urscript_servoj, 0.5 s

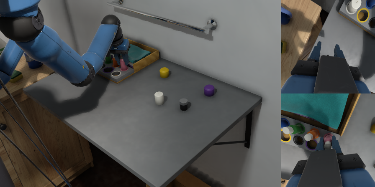R joints -24 30 75 0 -90 0, 617 20 67, 23 11 -97, 40 -92 0, 27. L joints 13 -12 132 0 -99 0, 410 290 92, 36 8 -93, 22 -98 0, 46. Torso joints 687. Base. Camera -323 -1035 846, 57 59 -57, 65 -75 -12
servoj([-0.4137, 0.5218, 1.3143, 0.0019, -1.5759, 0.0033]) # right
rq_move(183) # right
servoj([0.2192, -0.2023, 2.3114, -0.0020, -1.7278, 0.0031]) # left
rq_move(131) # left
set_torso([0.687])
set_base([0.000, 0.000, 0.0000])

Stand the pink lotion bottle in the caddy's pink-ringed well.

servoj([-0.4139, 0.5181, 1.2982, 0.0019, -1.5554, 0.0035]) # right
rq_move(197) # right
set_base([0.000, 0.000, 0.0002])
